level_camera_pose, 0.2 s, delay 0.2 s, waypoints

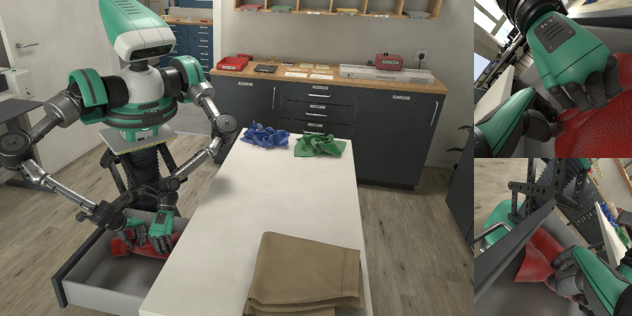R -339 825 908, 15 99 -7, 24 3 97, 4, tips 14 43 123, 21 64 124, 3 59 127, -13 56 122, -28 58 109. L -239 826 886, 9 100 -4, 25 2 97, 4, tips 16 -31 125, 22 -50 126, 3 -49 127, -13 -48 122, -28 -49 109. Base. Camera 1520, 1 47 88, 100 -2 0
R415706477515599493524503597004t500500500i500500500m500500500r500500500l500500500 L440707472509600496525502597004t500500500i500500500m500500500r500500500l500500500 B500500500

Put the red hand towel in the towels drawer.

R415707476515599493524503597000t505527486i500490497m502485493r500501500l500501500 L440707471509599496525502597000t504462484i497521490m501511494r500500499
